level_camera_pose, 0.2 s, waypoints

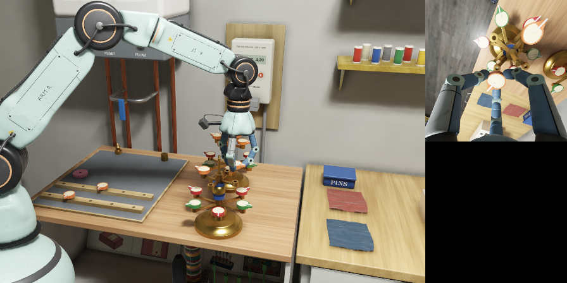R 63 463 984, -2 100 -5, 33 6 94, 30, tips 0 -22 146, 20 11 146, -20 12 146. Base. Camera 676, 0 38 93, 100 0 0
R516616496498600495533506594030t500500500i500500500m500500500 B500500500

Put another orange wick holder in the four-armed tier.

R516624496498600495535505594016t500511495i485492493m515491492 B501500500
